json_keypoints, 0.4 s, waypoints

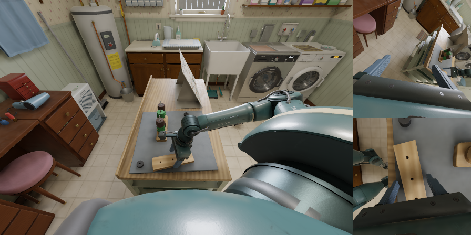R 345 -187 43, 11 28 -96, 94 -33 1, 72. L 355 413 347, 65 -41 -64, -23 -91 35, 110. Base. Head -32 44. Camera 99 -44 572, 61 -38 -70, -54 -84 0
{"right": {"points": [332.3, -219.8, 157.2, 301.5, -171.5, 42.1, 388.8, -201.9, 43.1]}, "left": {"points": [276.9, 462.5, 423.5, 339.9, 354.4, 369.3, 369.6, 472.5, 323.9]}, "base": [0.0, 0.0, 0.000], "head": [-0.566, 0.771]}

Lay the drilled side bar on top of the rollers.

{"right": {"points": [333.0, -216.8, 139.5, 302.3, -168.5, 24.3, 389.6, -199.0, 25.4]}, "left": {"points": [276.8, 462.5, 423.5, 339.8, 354.3, 369.2, 369.5, 472.5, 323.9]}, "base": [0.0, 0.1, 0.000], "head": [-0.565, 0.771]}
